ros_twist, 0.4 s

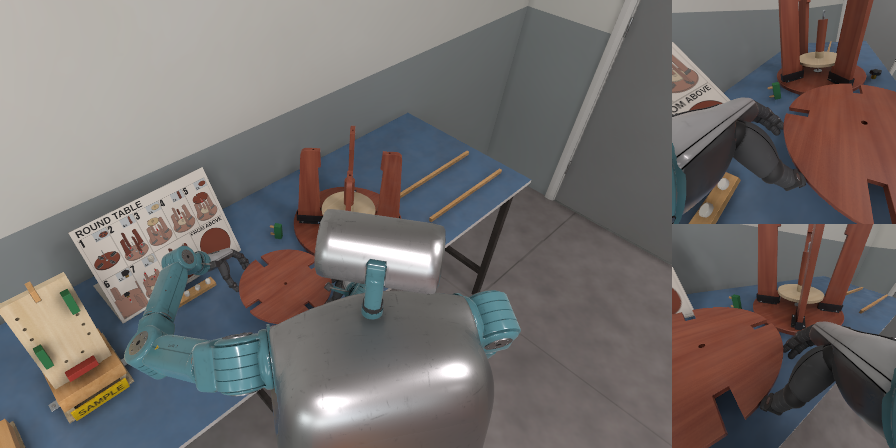R 461 -5 77, 26 50 -83, 88 -48 -2, 76, tips 12 2 124, 21 94 125, 4 92 125. L 572 242 80, -22 -52 -83, -94 34 3, 75, tips 10 -3 124, 18 -94 125, 4 -91 125. Base. Camera -405 181 1216, 70 -16 -70, -21 -98 2

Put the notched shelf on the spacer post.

right_twist: {linear: {x: 0.012, y: -0.005, z: 0.204}, angular: {x: 0.00, y: 0.00, z: 0.05}}
right_gripper: {position: 0.059}
right_thumb: {thumb_x: -0.008, thumb_y: 0.003, thumb_z: 0.001}
right_index: {index_x: -0.003, index_y: -0.001, index_z: 0.001}
right_middle: {middle_x: 0.000, middle_y: -0.003, middle_z: -0.001}
left_twist: {linear: {x: 0.000, y: 0.000, z: 0.204}, angular: {x: -0.01, y: 0.00, z: 0.05}}
left_gripper: {position: 0.072}
left_thumb: {thumb_x: -0.001, thumb_y: -0.004, thumb_z: -0.001}
left_index: {index_x: 0.000, index_y: 0.000, index_z: 0.000}
left_middle: {middle_x: 0.000, middle_y: 0.000, middle_z: 0.000}
cmd_vel: {linear: {x: 0.000, y: 0.000}, angular: {z: 0.000}}
